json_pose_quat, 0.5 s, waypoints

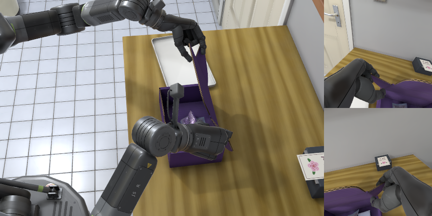R 667 -3 191, 26 65 -71, 93 -37 0, 17, tips 15 25 124, 15 70 125, 6 44 74, -10 40 66, -21 39 59. L 639 257 192, 39 -59 -71, -84 -55 0, 18, tips 15 -25 125, 14 -73 126, 6 -44 74, -10 -40 66, -21 -39 59. Base. Camera 521 -550 1013, 2 60 -80, 100 -3 0
{"right": {"position": [0.667, -0.003, 0.191], "rotation": [0.214, -0.765, -0.521, -0.313], "gripper": 0.017, "thumb": [0.015, 0.025, 0.124], "index": [0.015, 0.070, 0.125], "middle": [0.006, 0.044, 0.074], "ring": [-0.010, 0.040, 0.066], "little": [-0.021, 0.039, 0.059]}, "left": {"position": [0.639, 0.257, 0.192], "rotation": [0.181, 0.814, -0.439, 0.335], "gripper": 0.018, "thumb": [0.015, -0.025, 0.125], "index": [0.014, -0.073, 0.126], "middle": [0.006, -0.044, 0.074], "ring": [-0.010, -0.040, 0.066], "little": [-0.021, -0.039, 0.059]}, "base": [0.000, 0.000, 0.000]}

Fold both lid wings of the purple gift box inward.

{"right": {"position": [0.691, -0.011, 0.191], "rotation": [0.276, -0.646, -0.660, -0.266], "gripper": 0.016, "thumb": [0.016, 0.025, 0.124], "index": [0.015, 0.068, 0.125], "ring": [-0.010, 0.041, 0.065]}, "left": {"position": [0.658, 0.270, 0.191], "rotation": [0.243, 0.714, -0.586, 0.295], "gripper": 0.016, "index": [0.015, -0.069, 0.126]}}
